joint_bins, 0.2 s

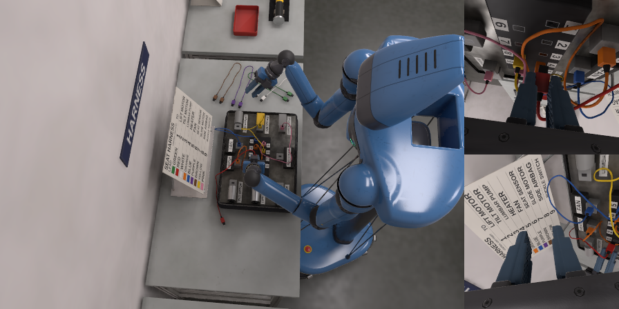R joints 37 7 129 45 -107 -106, 481 -332 351, 63 38 -68, -76 8 -65, 28. L joints -22 3 101 40 -83 -62, 434 -82 181, 4 -71 -71, 100 6 0, 17. Torso joints 845. Base. Camera 353 686 1986, 10 -39 -91, -99 -14 -4

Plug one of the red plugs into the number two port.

128 128 128 128 128 128 77 128 128 116 130 134 120 27 128 128 128 128
